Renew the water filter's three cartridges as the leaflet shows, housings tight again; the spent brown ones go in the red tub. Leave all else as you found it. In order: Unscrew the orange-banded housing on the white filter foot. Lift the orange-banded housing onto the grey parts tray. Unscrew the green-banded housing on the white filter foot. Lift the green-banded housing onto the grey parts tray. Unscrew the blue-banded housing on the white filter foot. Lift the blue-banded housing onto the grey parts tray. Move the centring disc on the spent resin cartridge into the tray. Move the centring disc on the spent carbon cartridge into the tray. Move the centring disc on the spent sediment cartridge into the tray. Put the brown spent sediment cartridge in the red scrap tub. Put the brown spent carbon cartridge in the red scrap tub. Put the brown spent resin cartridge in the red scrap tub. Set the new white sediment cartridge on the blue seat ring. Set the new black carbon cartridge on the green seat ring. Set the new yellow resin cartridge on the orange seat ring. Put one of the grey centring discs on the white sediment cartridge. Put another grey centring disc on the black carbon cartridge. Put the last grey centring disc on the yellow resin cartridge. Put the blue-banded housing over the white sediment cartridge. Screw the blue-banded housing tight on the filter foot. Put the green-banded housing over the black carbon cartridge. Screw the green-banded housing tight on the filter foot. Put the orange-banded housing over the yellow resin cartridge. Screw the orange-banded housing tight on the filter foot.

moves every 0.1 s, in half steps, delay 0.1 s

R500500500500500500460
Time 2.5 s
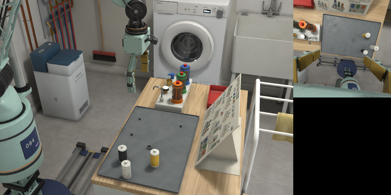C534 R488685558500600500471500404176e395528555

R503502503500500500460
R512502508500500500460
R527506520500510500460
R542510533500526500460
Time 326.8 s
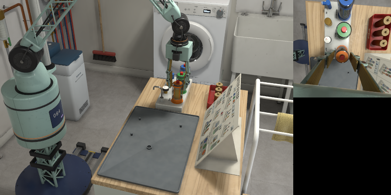C534 R538724614500600500596500471068e455555613

R500500500500434500500
R500500500499452498480
R500500500499474498500
R500498500500492500500
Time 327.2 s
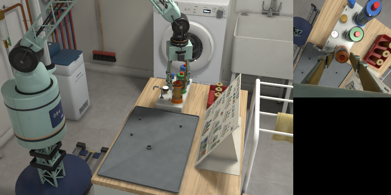C534 R538724614501600500599499514066e455555613

R500500500500514500500
R500500500500534500500
R500500500500558500500
R500500500500574500500
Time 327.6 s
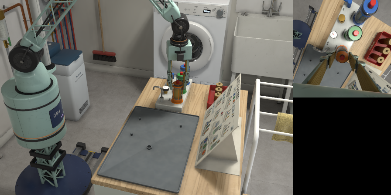C534 R538724614501600500600499500057e455555613

R500500500500580500500
R500500500502580499500
R500500500502580499500
R500500500502580499500
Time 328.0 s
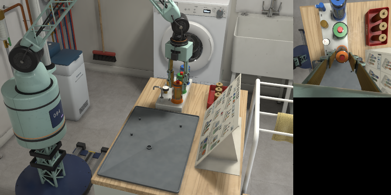C534 R538724614501600500584499446057e455555614

R500500500501582502500
R500500500501582502500
R500500500502580499500
R500500500502580499500
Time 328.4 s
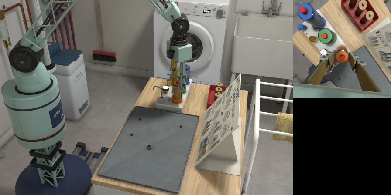C534 R538724614500600499540499408057e455555614

R500500500502580499500
R500500500503582501500
R500500500503582501500
R500500500503580501500
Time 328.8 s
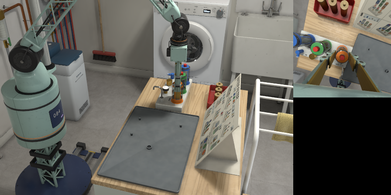C534 R538724614500600499482499402057e455555614

R500500500502580499500
R500500500502580499500
R500500500502580499500
R500500500502582499500
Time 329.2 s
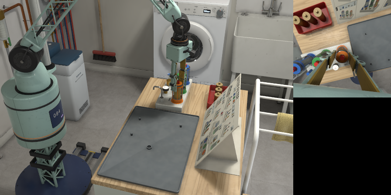C534 R538724614499600499431499428057e455555614

R500500500502582499500
R500500500501580497500
R500500500501580497500
R500500500501582497500
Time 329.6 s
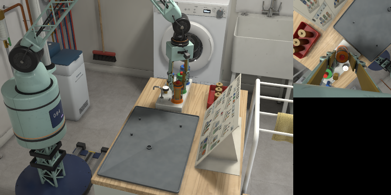C534 R538724614499600499402499478057e456555614

R500500500501580497500
R500500500501580497500
R500500500501580497500
R500500500501580497500
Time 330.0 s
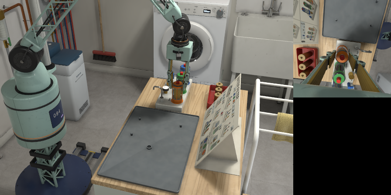C534 R538724614499600500407499536057e456556613

R500500500499574498500
R500500500499566498500
R500500500499556498500
R500500500499548498500
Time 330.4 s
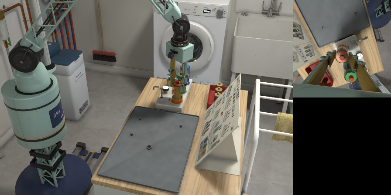C534 R538724614500600501436499577057e456555613

R500500500499538498500
R500500500499532498500
R500500500500528500500
R497500499501526502500
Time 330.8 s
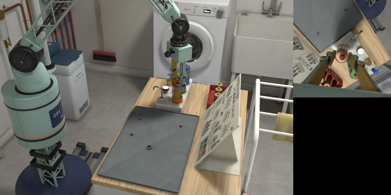C534 R538724614501600500456500590057e455555613

R500500500
R500500500500508500500
hold
hold
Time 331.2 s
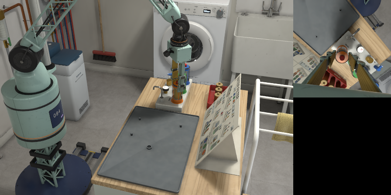C534 R538724614500600500465500593056e455555613

R502500499500502500518
hold
hold
hold
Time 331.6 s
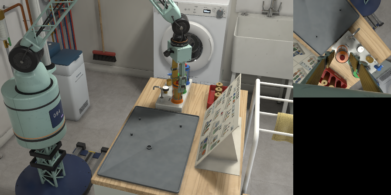C534 R538724614500600500465500594074e455555613

hold
R498498501
R498496501
R500486500
R502470499
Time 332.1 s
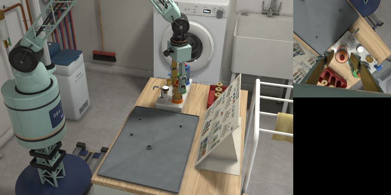C534 R537724614500600500465500594074e455555613

R500440500
R498414501
R500396500
R500394500500500500516
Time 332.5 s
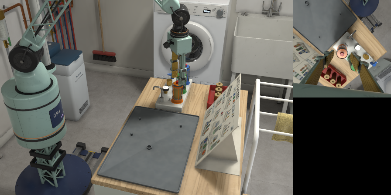C534 R538710614501600500465500594074e449550613

R502408499
R500426500
R503450501
R501470502
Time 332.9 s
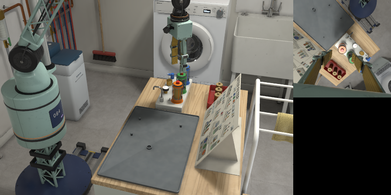C534 R538692614501600500465500594090e439542613

R500486500
hold
hold
hold
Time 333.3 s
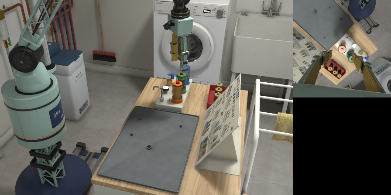C534 R538689614501600500465500594090e437541613

hold
hold
hold
hold
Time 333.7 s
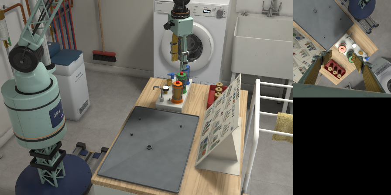C534 R538689614501600500465500594090e438541613

hold
hold
hold
hold
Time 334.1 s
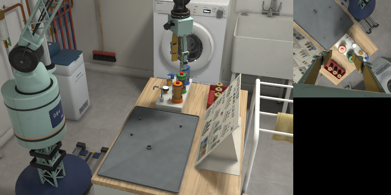C534 R538689614501600500465500594090e438541613

done
